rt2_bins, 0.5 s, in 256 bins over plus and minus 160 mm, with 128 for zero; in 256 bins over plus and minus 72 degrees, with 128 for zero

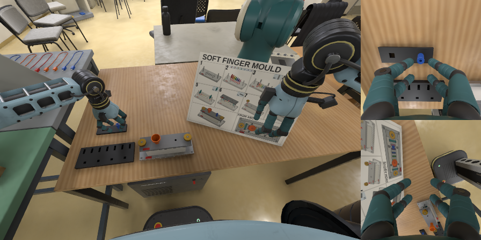R 327 -285 206, 0 0 -100, -93 37 0, 36, tips 19 -26 131, 19 26 131, -19 26 131, -19 -26 131. L 498 217 52, 0 0 -100, 0 -100 0, 26, tips 19 21 131, 19 -21 131, -19 -21 131, -19 21 131. Base. Camera 127 -10 535, 60 -8 -79, -13 -99 0

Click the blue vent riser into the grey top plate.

0 128 128 128 128 128 128 174 128 128 128 128 128 128 128 128 128 128 128 128 128 128 120 128 128 128 195 128 128 128 128 128 128 128 128 128 128 128 128 128 128 128
